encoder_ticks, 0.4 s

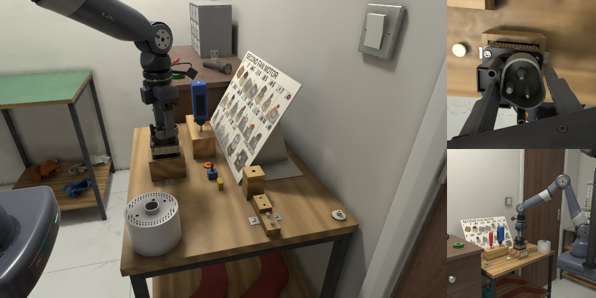R joints -32 32 87 -1 61 12, 439 236 144, 1 0 -100, 35 -94 1, 55. Torso joints 476. Base. Camera 435 -463 468, 20 85 -50, 97 -23 -1
1683,2407,3043,2042,2737,2179,55,476,0,0,2048

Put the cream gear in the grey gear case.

1685,2392,3031,2041,2764,2178,54,476,0,0,2048
